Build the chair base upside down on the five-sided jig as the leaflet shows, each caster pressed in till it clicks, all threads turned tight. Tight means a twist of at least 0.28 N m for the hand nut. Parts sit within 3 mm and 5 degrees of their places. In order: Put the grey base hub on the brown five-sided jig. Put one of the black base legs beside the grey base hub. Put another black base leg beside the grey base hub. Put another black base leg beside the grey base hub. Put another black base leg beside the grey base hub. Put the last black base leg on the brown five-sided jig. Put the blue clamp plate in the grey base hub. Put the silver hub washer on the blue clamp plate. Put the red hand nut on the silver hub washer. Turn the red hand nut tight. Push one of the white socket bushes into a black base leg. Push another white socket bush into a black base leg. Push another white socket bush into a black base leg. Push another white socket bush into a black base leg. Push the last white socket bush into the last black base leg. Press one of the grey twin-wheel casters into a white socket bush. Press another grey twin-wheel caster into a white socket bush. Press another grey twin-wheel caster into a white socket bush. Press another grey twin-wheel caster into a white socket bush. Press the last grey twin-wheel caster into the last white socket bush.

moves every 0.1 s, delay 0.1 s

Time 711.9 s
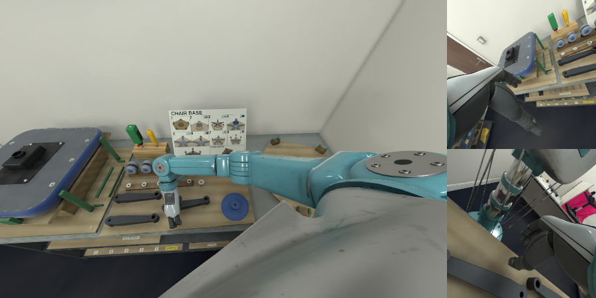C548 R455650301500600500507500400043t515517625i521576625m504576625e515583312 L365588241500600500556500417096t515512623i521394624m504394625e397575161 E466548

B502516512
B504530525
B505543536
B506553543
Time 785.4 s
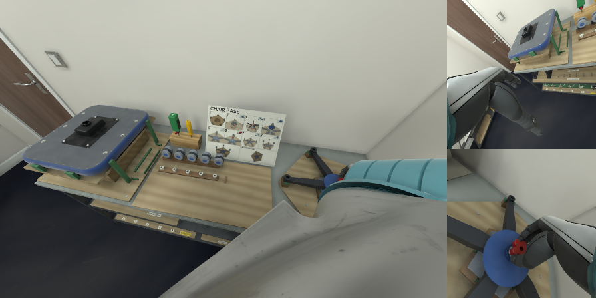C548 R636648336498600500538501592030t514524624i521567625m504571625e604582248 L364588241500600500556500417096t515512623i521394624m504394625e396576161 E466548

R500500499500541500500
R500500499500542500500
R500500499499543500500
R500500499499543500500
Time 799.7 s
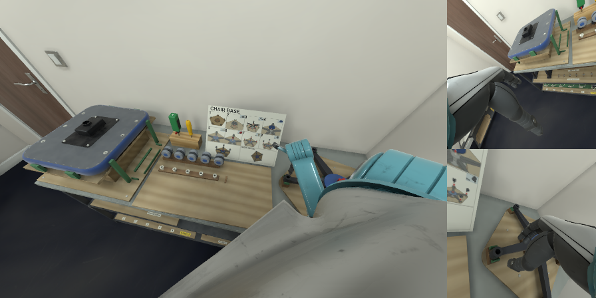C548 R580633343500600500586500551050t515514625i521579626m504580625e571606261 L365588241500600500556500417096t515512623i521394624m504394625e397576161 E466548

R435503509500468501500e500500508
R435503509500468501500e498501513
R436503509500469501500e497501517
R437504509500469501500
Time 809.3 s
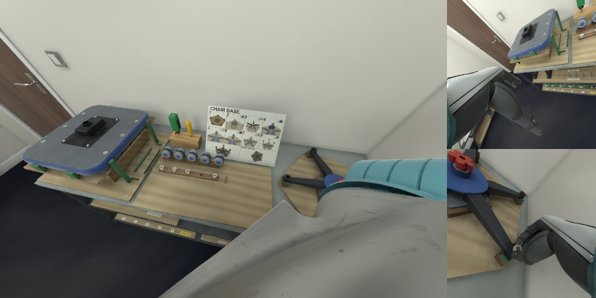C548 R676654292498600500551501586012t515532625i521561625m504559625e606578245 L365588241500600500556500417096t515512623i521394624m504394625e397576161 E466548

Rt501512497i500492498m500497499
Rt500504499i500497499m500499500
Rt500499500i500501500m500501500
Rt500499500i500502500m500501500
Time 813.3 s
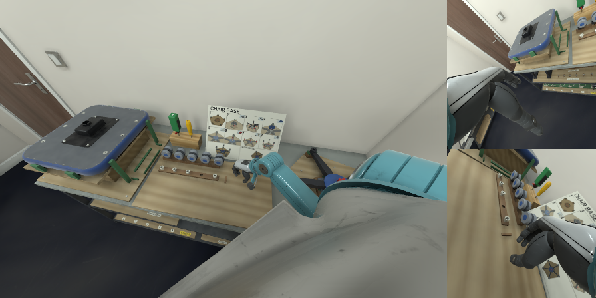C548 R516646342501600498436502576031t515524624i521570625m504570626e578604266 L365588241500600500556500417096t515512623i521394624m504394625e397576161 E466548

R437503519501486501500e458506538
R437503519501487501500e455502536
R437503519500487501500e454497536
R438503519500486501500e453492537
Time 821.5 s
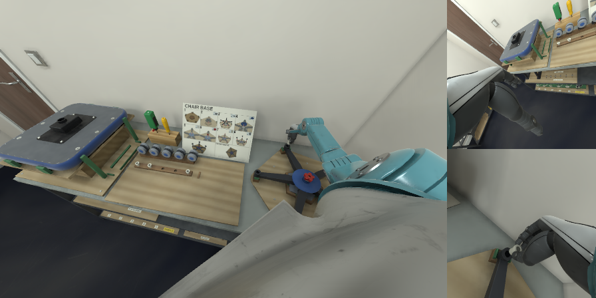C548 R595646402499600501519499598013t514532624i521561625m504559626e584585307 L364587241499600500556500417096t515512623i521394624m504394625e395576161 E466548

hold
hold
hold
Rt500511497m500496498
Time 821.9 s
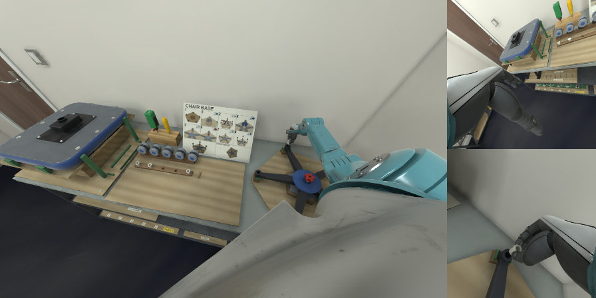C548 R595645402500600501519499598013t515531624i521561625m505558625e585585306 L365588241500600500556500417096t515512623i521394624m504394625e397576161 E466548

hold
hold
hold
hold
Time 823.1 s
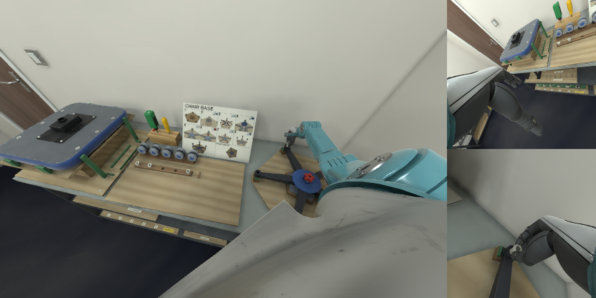C548 R595651401500600500519500598013t515532624i521561625m504559625e583586307 L365588241500600500556500417096t515512623i521394624m504394625e397576161 E466548

R500506500
hold
hold
Rt501508498i500496499m500497499
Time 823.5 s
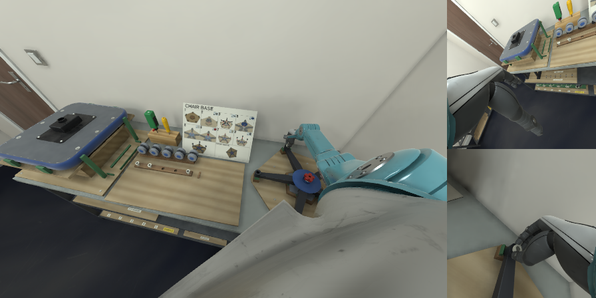C548 R595653401499600500519500598013t515532624i521561625m504559625e582586308 L365588241500600500556500417096t515512623i521394624m504394625e397576161 E466548

Rt500503500i500499500m500499500
Rt500499500i500501500m500501500
Rt500499500i500501500m500501500
Rt500498500i500502500m500502500
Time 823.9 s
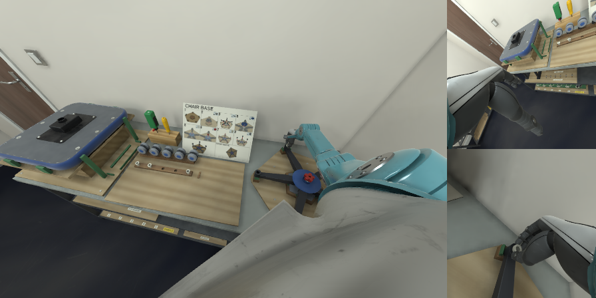C548 R595653401500600500519500598015t515530625i521562625m504560626e582586308 L365588241500600500556500417096t515512623i521394624m504394625e397576161 E466548

Rt500498500i500502500m500503500
Rt500495500i500506500m500508500
Rt500495500i500506500m500509500
hold
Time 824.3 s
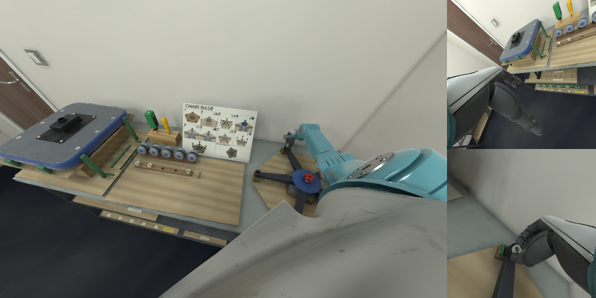C548 R595653401500600500519500598024t515527625i521566625m504565626e582586308 L365588241500600500556500417096t515512623i521394624m504394625e397576161 E466548

hold
hold
hold
R500498500
R497488499
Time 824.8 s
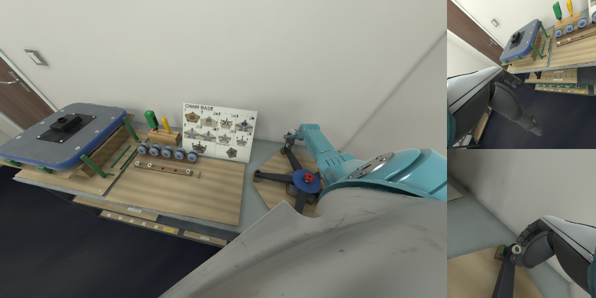C548 R595653401500600500519500598030t515524624i521569625m504570626e582586308 L365588241500600500556500417096t515512623i521394624m504394625e397576161 E466548

R492476498500499500500
R477470494500496500500
R460469489499494500500
R447474485499493500500
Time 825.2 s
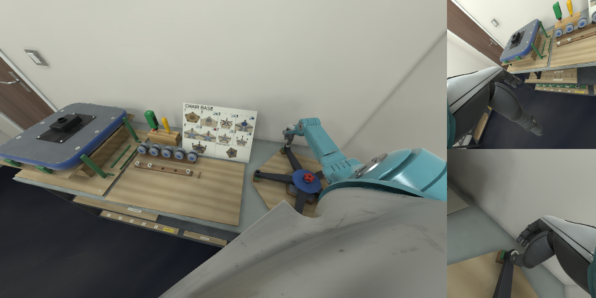C548 R588643399500600500515500599030t515524624i521569625m504570626e585587304 L364588241500600500556500417096t515512623i521394624m504394625e397576161 E466548

R442479484500492500500
R439485483500491500500
R438487483500491500500
R437490484499491501500
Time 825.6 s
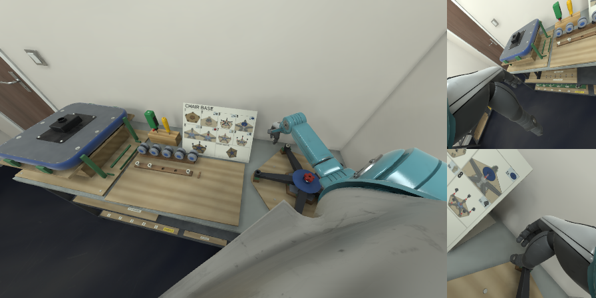C548 R563635392501600500504500600030t515524624i521569625m504570626e583592298 L365588241500600500556500417096t515512623i521394624m504394625e397576161 E466548

R437492484499491501500
R437494483500491500500
R438495483500491500500
R438497483500492501500
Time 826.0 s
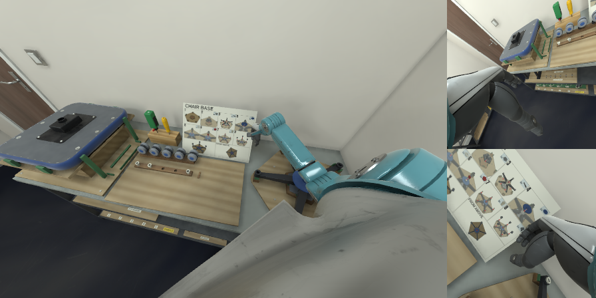C548 R540632386500600500492500600030t515524624i521569625m504570626e575596298 L365588241500600500556500417096t515512623i521394624m504394625e397576161 E466548

R438498483500491501500
R437500483500491500500
R437501483500491500500
R437502483500491500500
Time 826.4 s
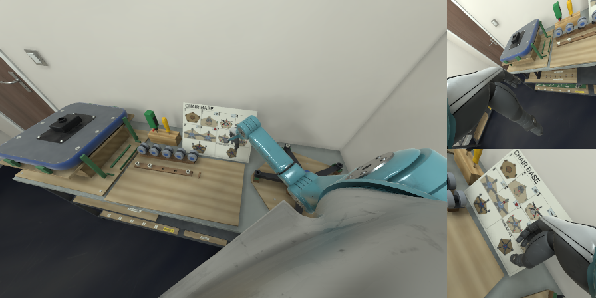C548 R513631379500600500480500598030t515524624i521569625m504570626e563599300 L365588241500600500556500417096t515512623i521394624m504394625e397576161 E466548

R438504483499491500500
R438506483500491501500
R438509483500491501500
R438512483500492500500e468494507
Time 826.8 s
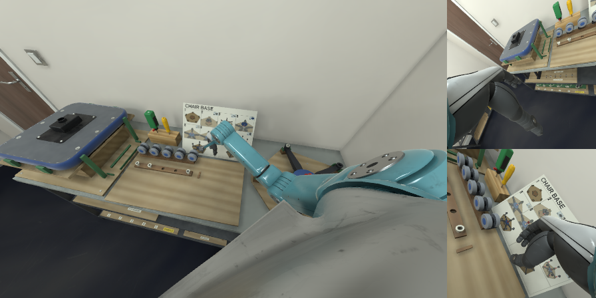C548 R483633371500600500466500594030t515524624i521569625m504570626e547600301 L365588241500600500556500417096t515512623i521394624m504394625e397576161 E466548

R439515483500492500500e473489513
R444521484500492501500e476485517
R450527486500493501500e474487510
R466529491500495501500
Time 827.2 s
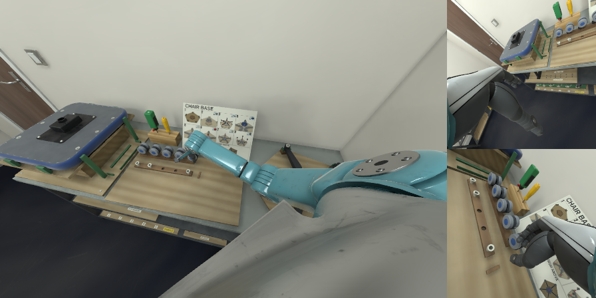C548 R458641364501600500455500589030t515524624i521569625m504570626e534596305 L365588241500600500556500417096t515512623i521394624m504394625e397576161 E466548

R481527495500497501500
R493517498
hold
hold
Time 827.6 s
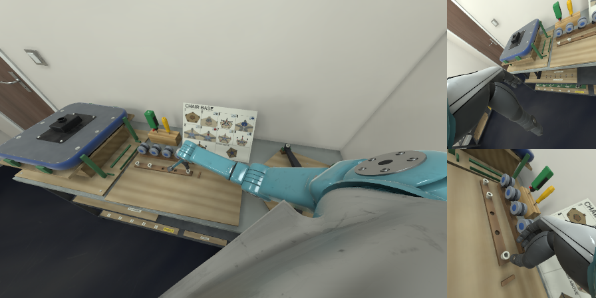C548 R451649362500600500452500587030t515524625i521569625m504570626e527594305 L365588241500600500556500417096t515512623i521394624m504394625e397576161 E466548

hold
R500509500
R501518500
R501525500
R501527500
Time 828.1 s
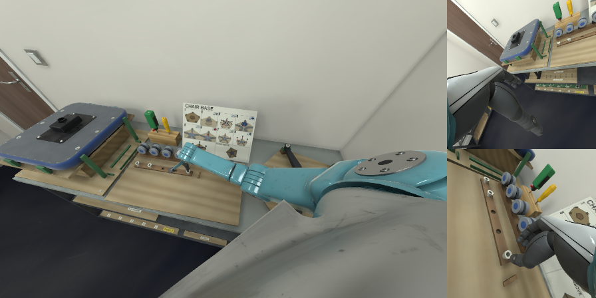C548 R451653362500600500452500587030t515524625i521569625m504570626e526594304 L365588241500600500556500417096t515512623i521394624m504394625e397576161 E466548

R500524500
R500518500
R500509500
hold
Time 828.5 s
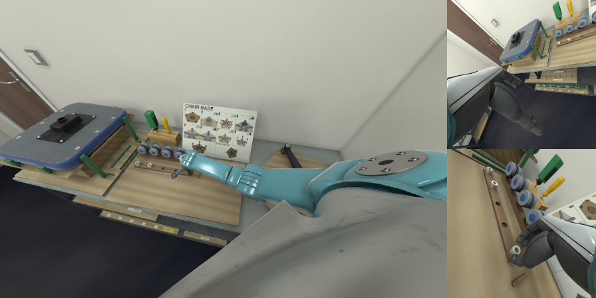C548 R451663362500600500452500587030t515524625i521569625m504570626e523594303 L365588241500600500556500417096t515512623i521394624m504394625e397576161 E466548

hold
hold
R501501500t500506500i500495500m500494500
hold
Rt500506500i500495500m500494499
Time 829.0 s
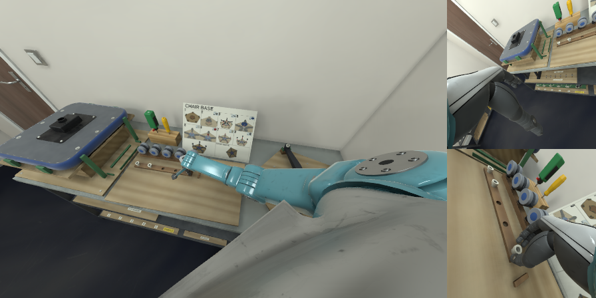C548 R451664362500600500452500587025t515527625i521567625m504567626e522594303 L365588241500600500556500417096t515512623i521394624m504394625e397576161 E466548

Rt500505500i500495500m500494499
Rt500504500i500495500m500494500
Rt501500500i500495500
Rt500502500i500499500m500500499
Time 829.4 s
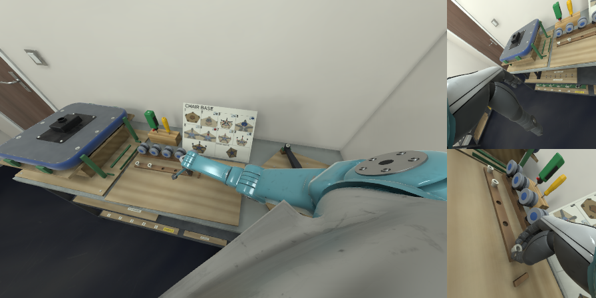C548 R451664362500600500452500588015t515531625i521562626m504561626e522594303 L365588241500600500556500417096t515512623i521394624m504394625e397576161 E466548

R500500500t501509498i499496499m500499499
Rt501516495i499493497m500498498
Rt501518494i499490496m500496498
R500495500t501516495m500495498
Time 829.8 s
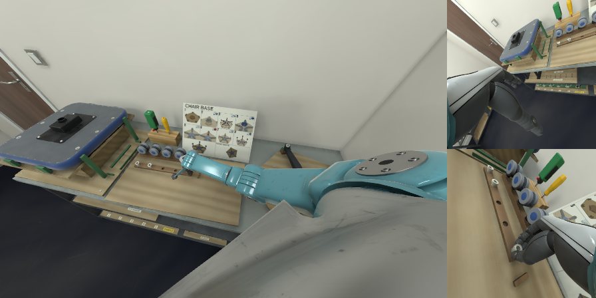C548 R451664362500600500452500588013t515533624i521562626m504561625e522594303 L365588241500600500556500417096t515512623i521394624m504394625e397576161 E466548

R500487500i499488496m501494498
R500477500
R501468500
R511466501500502499500
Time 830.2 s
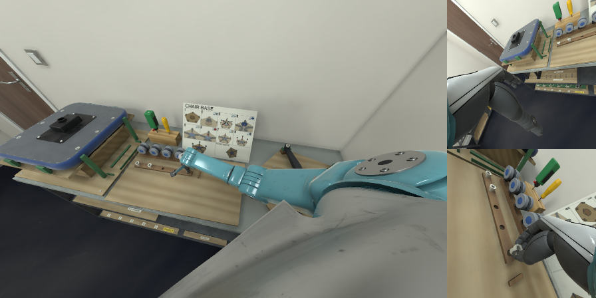C548 R451657362500600500452500588013t515533624i521561625m504560625e525594304 L365588241500600500556500417096t515512623i521394624m504394625e397576161 E466548

R527470501500505499500
R545476502499509500500e541509501
R558481502499512500500
R565487502500513500500
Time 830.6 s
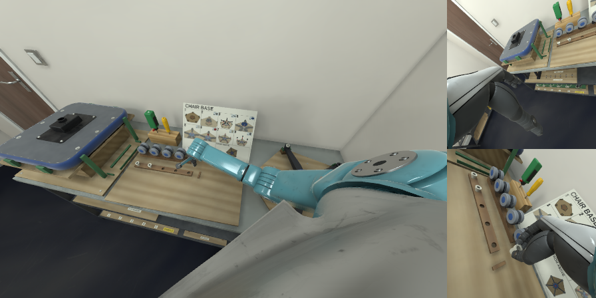C548 R462645362500600500458500591013t515533624i521561625m505560625e536597304 L365588241500600500556500417096t515512623i521394624m504394625e397576161 E466548

R567491502500513500500
R568494502500513500500
R568496502500514499500
R568498502499514499500
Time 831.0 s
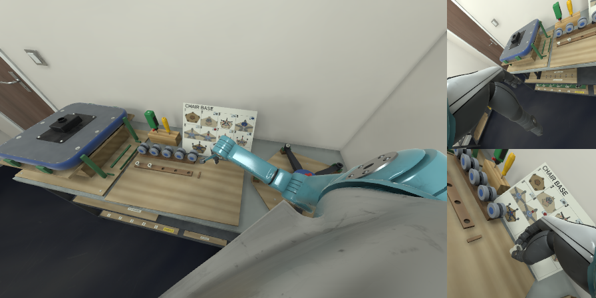C548 R493641363499600500478500598013t515533624i521561625m505560625e558600300 L365588241500600500556500417096t515512623i521394624m504394625e397576161 E466548

R568498502499513500500e547491487
R568499502500513500500e547488486
R568500502500514499500
R568501502500514499500
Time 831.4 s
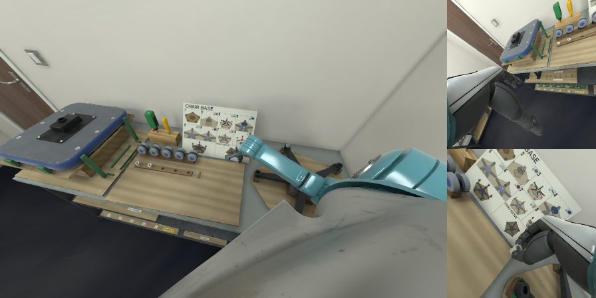C548 R522640364499600500498500600013t515533624i521561625m505560625e578597294 L364588241500600500556500417096t515512623i521394624m504394625e397576161 E466548

R567501502500513499500
R567501502500513500500
R568502502500514500500
R568502502500514499500
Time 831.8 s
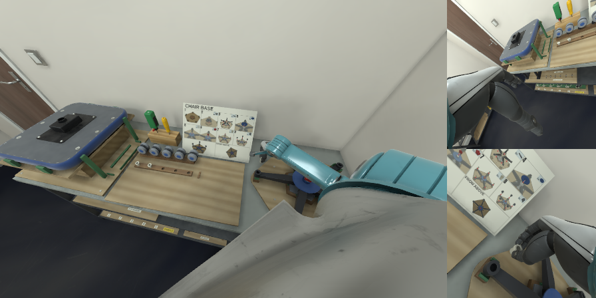C548 R551640364499600500518500598013t515533624i521561625m505560625e594591285 L365588241500600500556500417096t515512623i521394624m504394625e397576161 E466548

R568503502500513499500e522484483
R568503502500513499500e519485485
R568503502500514499500e515488487
R568504502500514500500e511490489
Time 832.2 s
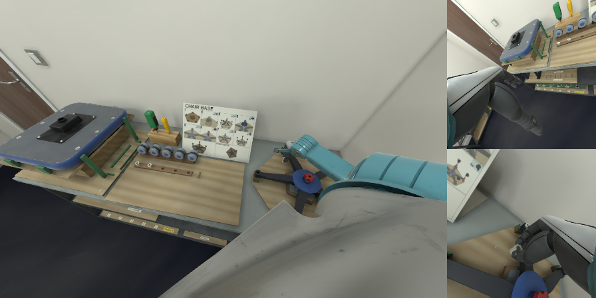C548 R580641365500600500537500593013t515533624i521561625m505560625e603584278 L365588241500600500556500417096t515512623i521394624m504394625e397576161 E466548

R567504502500513500500
R567504501500513499500
R568504501500514499500
R568504502500514499500
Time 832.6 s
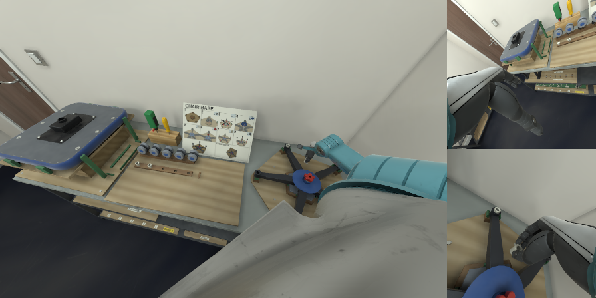C548 R609643366499600500554501584013t515533624i521561625m505560625e607580274 L365588241500600500556500417096t515512623i521394624m504394625e397576161 E466548

R567505502500513499500t500516495i500489497e505491511
R566505502500513499500
R566505502500513499500
R558504502501512500500
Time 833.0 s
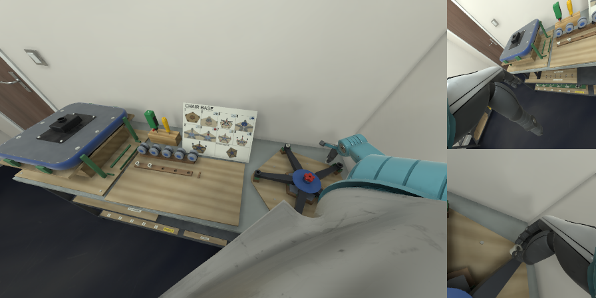C548 R634645366499600499568501573012t514533624i521561626m505560625e609576278 L365588241500600500556500417096t515512623i521394624m504394625e397576161 E466548

R545503501501509500500
R529502501500506499500
R513501501
hold
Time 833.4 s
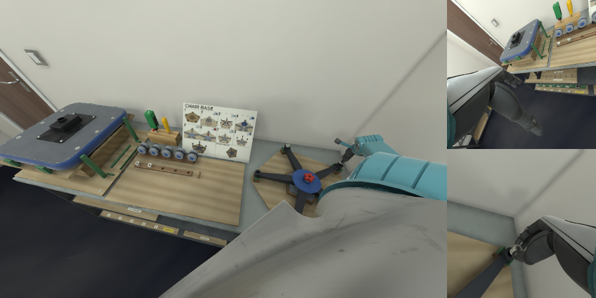C548 R654646367499600500578501563012t514533624i522561626m505560625e608574288 L365588241500600500556500417096t515512623i521394624m504394625e397576161 E466548

hold
hold
hold
R499503499
R498505498501500500500
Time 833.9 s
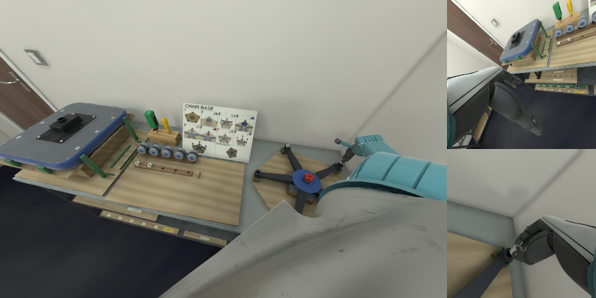C548 R655646367500600500578500563012t514533624i522561626m505560625e608574288 L365588241500600500556500417096t515512623i521394624m504394625e397576161 E466548

R498506498t503516495m500494498
R499507499
R500509500
R500511500
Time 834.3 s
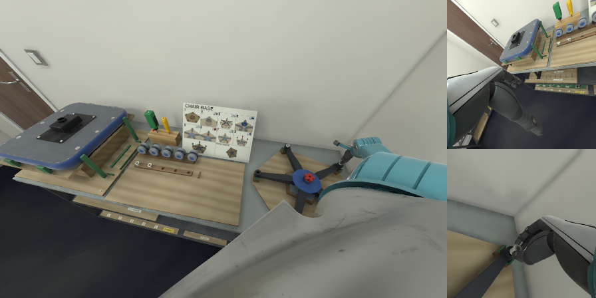C548 R654648366500600501578500563012t515533624i522561626m504560625e607575288 L365588241500600500556500417096t515512623i521394624m504394625e397576161 E466548

R500512500
R500511500
R500506500
hold
